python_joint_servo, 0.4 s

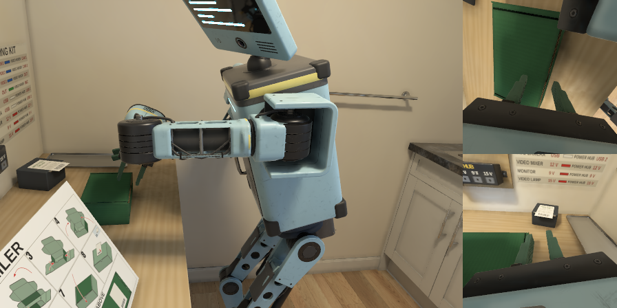R joints 30 35 -35 126 -19 -59 38, 525 -206 136, 96 3 -28, 11 -96 27, 26. L joints 104 2 -98 94 66 -84 10, 456 -65 107, 31 2 -95, -94 -9 -31, 50. Torso joints 465. Base. Camera 280 943 599, -15 -92 -36, -99 12 9
right.servo_j([0.525, 0.615, -0.618, 2.205, -0.329, -1.035, 0.664])
right.gripper.move(0.026)
left.servo_j([1.814, 0.038, -1.714, 1.638, 1.153, -1.472, 0.179])
left.gripper.move(0.050)
torso.move(0.465)
base.move(0.000, 0.000, 0.000)

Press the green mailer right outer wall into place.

right.servo_j([0.650, 0.618, -0.725, 2.097, -0.352, -1.077, 0.472])
left.servo_j([1.850, 0.054, -1.676, 1.667, 1.197, -1.515, 0.170])
left.gripper.move(0.010)
